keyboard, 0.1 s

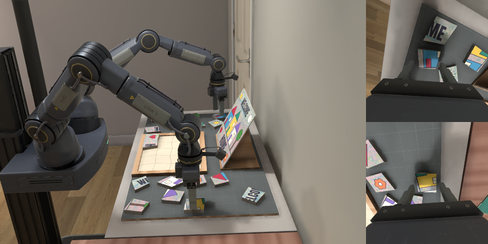R -9 652 951, 0 100 0, -1 0 -100, 66. L 124 650 1628, 0 100 0, 29 0 -96, 66. Base. Camera 697, -2 39 92, 100 6 0

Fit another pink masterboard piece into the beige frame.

-
